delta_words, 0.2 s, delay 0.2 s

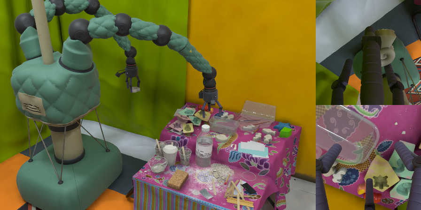R 297 773 1419, 11 99 -6, -85 6 -52, 91. L -172 737 1715, 0 100 0, 80 0 -60, 67. Camera 948, 0 45 89, 100 1 0

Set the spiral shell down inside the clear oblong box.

R left 2 down 11 near 2 tipaway 0 close 40 L right 0 tipaway 0 close 40
